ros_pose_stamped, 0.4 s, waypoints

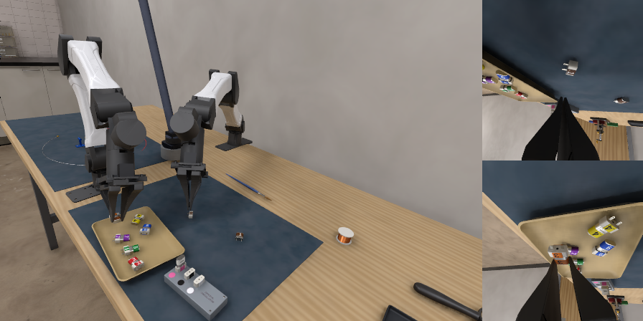R 296 -374 50, 44 -29 -85, 25 95 -20, 18. L 371 -223 49, 48 -48 -73, 70 71 -1, 2. Camera 813 -586 439, -57 71 -41, 76 65 8
right_pose: {position: {x: 0.2958, y: -0.3738, z: 0.0497}, orientation: {x: 0.099, y: 0.956, z: -0.129, w: 0.246}}
right_gripper: {position: 0.0176}
left_pose: {position: {x: 0.3708, y: -0.2232, z: 0.0488}, orientation: {x: 0.351, y: 0.863, z: -0.141, w: 0.336}}
left_gripper: {position: 0.0023}

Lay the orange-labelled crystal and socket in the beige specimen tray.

right_pose: {position: {x: 0.2914, y: -0.3747, z: 0.0306}, orientation: {x: 0.103, y: 0.963, z: -0.132, w: 0.210}}
right_gripper: {position: 0.0076}
left_pose: {position: {x: 0.3708, y: -0.2231, z: 0.0489}, orientation: {x: 0.352, y: 0.863, z: -0.141, w: 0.335}}
